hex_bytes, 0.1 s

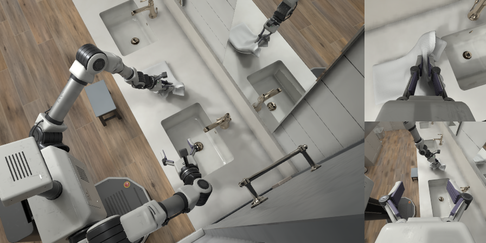R -39 1027 295, -37 44 82, 91 0 41, 96. L -84 1380 734, 69 69 20, 18 10 -98, 10. Camera 1518, -1 93 36, 100 1 0

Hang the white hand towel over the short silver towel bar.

8528047DC8008008000008477F47C3800800800F12
